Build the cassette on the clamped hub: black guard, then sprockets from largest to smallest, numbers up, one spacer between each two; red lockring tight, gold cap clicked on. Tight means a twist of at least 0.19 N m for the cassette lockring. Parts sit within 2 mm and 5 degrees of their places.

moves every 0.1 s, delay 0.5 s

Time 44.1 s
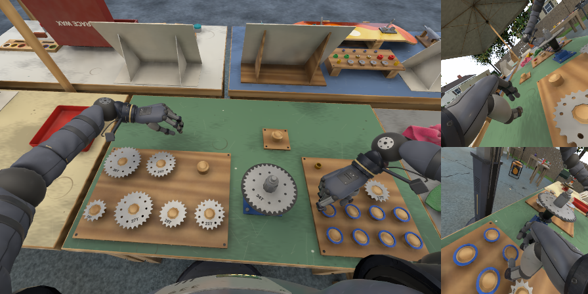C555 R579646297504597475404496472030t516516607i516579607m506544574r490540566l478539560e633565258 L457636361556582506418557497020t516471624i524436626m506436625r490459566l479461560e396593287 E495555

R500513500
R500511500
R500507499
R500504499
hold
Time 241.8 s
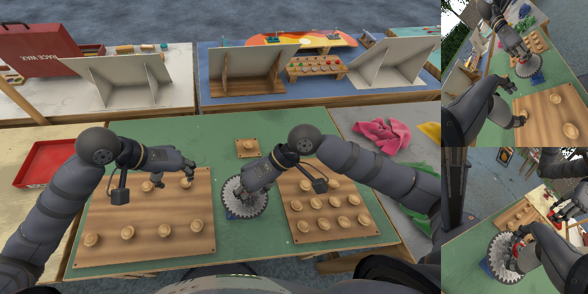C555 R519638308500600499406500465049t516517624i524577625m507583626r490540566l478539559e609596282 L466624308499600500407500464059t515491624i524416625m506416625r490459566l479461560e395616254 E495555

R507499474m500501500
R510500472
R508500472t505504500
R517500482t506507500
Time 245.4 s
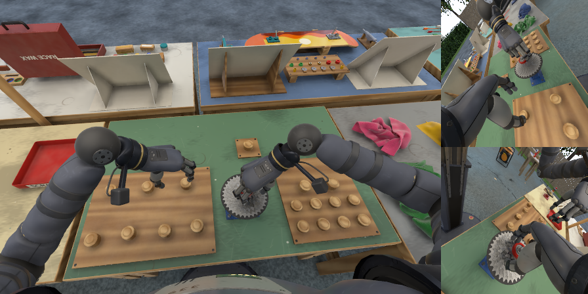C555 R519638308500600500406500465048t516517624i524577625m507583626r490540566l478539559e609596282 L466624308499600500407500464059t515491624i524416625m506416625r490459566l479461560e395616254 E495555

hold
R498499499
hold
hold
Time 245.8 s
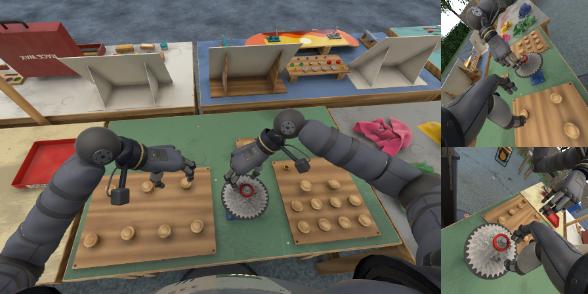C555 R511638313500600499406500465046t515516624i524577625m506577625r490540566l478539559e601598287 L466624308500600500407500464059t515491624i524416625m506416625r490459566l479461560e395616253 E495555

hold
R507500489
R513500479
R512500473
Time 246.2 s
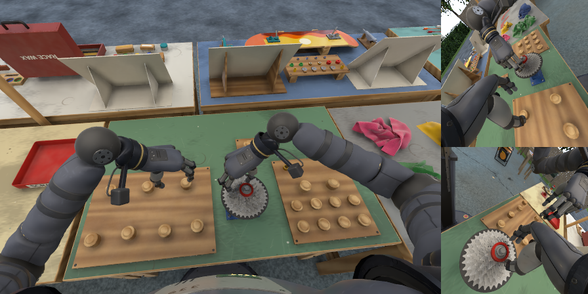C555 R511638313500600500406500465046t515516624i524577625m506577625r490540566l478539559e601599288 L466624308500600500407500464059t515491624i524416625m506416625r490459566l479461560e396616253 E495555

R509501471t505503500
R517501481t506506500
R525500497t503504500
R512500515t500501500
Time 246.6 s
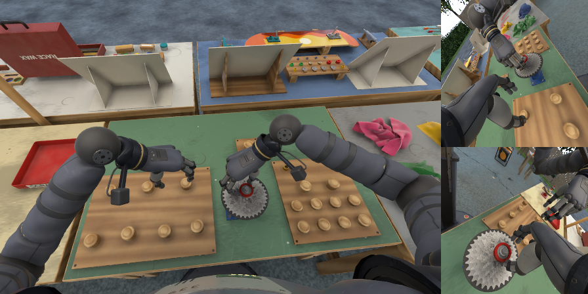C555 R514638308500600500406500465049t511513624i524577625m506577625r490540566l478539559e605598285 L466624308500600500407500464059t515491624i524416625m506416625r490459566l479461560e396616253 E495555

R493501529
R487501538t499499500
R489501538
R484502517
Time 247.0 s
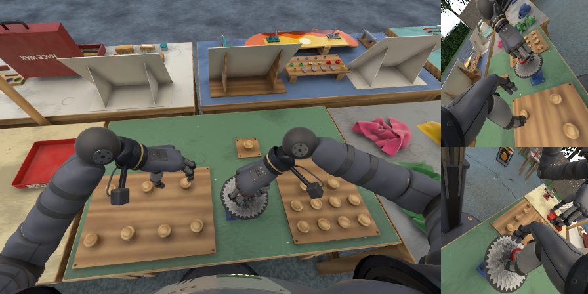C555 R522638303500600500406500465045t516517624i524577625m506577625r490540566l478539559e613595278 L466624308500600500407500464059t515491624i524416625m506416625r490459566l479461560e396616254 E495555

R478501491i499496500
R491499478i500499500
R507499474
R510500472i500501500
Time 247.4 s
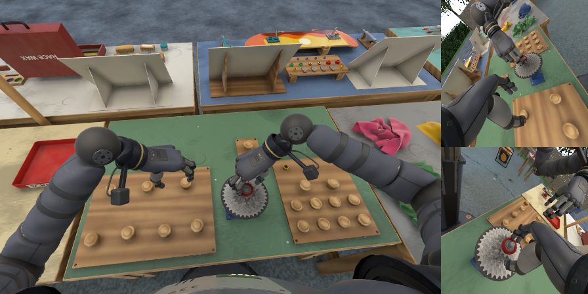C555 R517638316500600499406500465046t515516624i524578625m506577625r490540566l478539559e606597286 L466624308500600500407500464059t515491624i524416625m506416625r490459566l479461560e396616253 E495555

R506501474
R504501496t505505500
R504501518t503505500
R503501518499500502500t500502500
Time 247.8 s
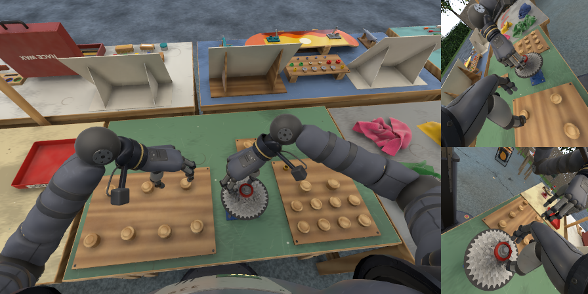C555 R514638309500600500406500465048t511513624i524576625m506577625r490540566l478539559e605598285 L466624308500600500407500464059t515491624i524416625m506416625r490459566l479461560e396616253 E495555

R501502508499500503500t499500500
R501501501
hold
hold
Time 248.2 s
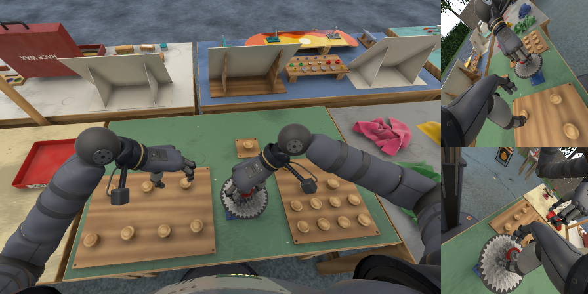C555 R516638308500600500406500465045t516517624i524577625m506577625r490540566l478539559e607597283 L466624308500600500407500464059t515491624i524416625m506416625r490459566l479461560e396616254 E495555

hold
Rt500504500i500496500m500496500
Rt500506500i500493500m500493500
Rt500506500i500497500m500498500r500500499
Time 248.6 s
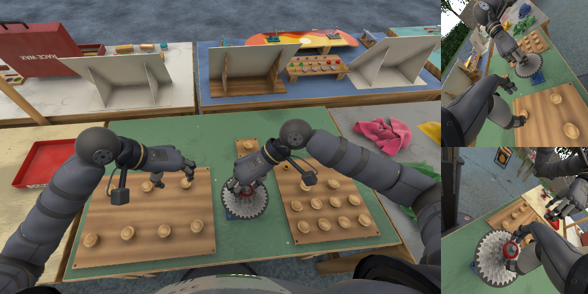C555 R516638309498600499406497465046t515517624i524577625m506577625r490540566l478539559e607597282 L466624308500600500407500464059t515491624i524416625m506416625r490459566l479461560e395616254 E495555

R500501499t501514498i499494499m500495499r500500497l501500498
Rt502522495i499490498m500492497
Rt502523494i499489498m500491497r500500497l501500497
Rt502524493i499487497m500489497r500500497
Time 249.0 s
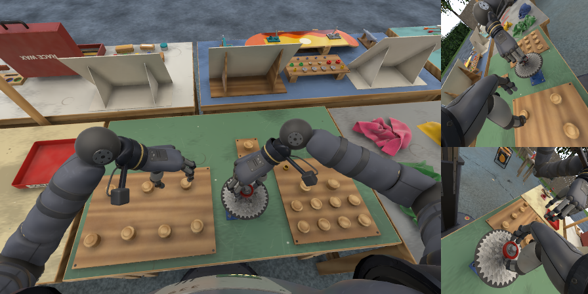C555 R517639309498600499406497465039t515519624i524574625m506573625r490540566l478539559e607597282 L466624308500600500407500464059t515491624i524416625m506416625r490459566l479461560e396616253 E495555

Rr500500497l500500498
Rr500500497l500500498
Rr500500497l500501498
hold
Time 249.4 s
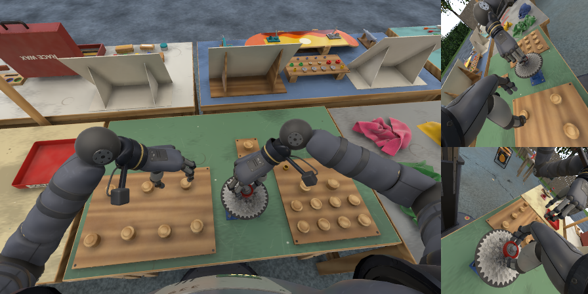C555 R517639309498600499406498465035t515522624i524573625m506572624r490540563l479539557e607597282 L466624308500600500407500464059t515491624i524416625m506416625r490459566l479461560e395616253 E495555

Rr500501498l500501498
hold
R499500499500501500500
R499500499500508500500r499501499l500501499
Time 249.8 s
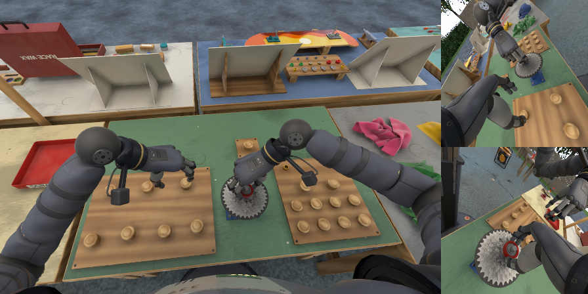C555 R517639309498600499406498465035t515522624i524572625m506571625r491540558l479540553e607597282 L466624308500600500407500464059t515491624i524416625m506416625r490459566l479461560e395616253 E495555

R500500500500515500500
R500500500500518500500
R500500500500519500500t506525494r500501499l500500499
R499500500501519500500
R499500500501519500500
R500500500500519501500t509525494r500501500
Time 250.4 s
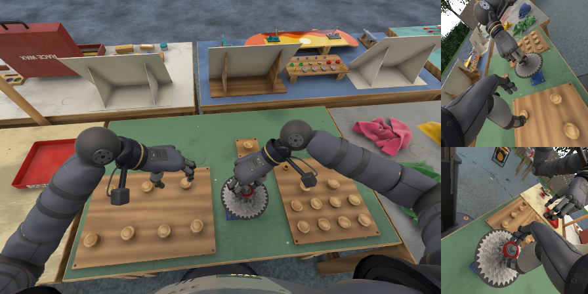C555 R516639308498600499404498473035t513522624i524572625m507571625r490541557l478541552e609597280 L466624308500600500407500464059t515491624i524416625m506416625r490459566l479461560e395616253 E495555

R500500500500519501500t511525493i498490498
R499500500500520500500
R499500500500518500500
R499500500500511500500t513525493
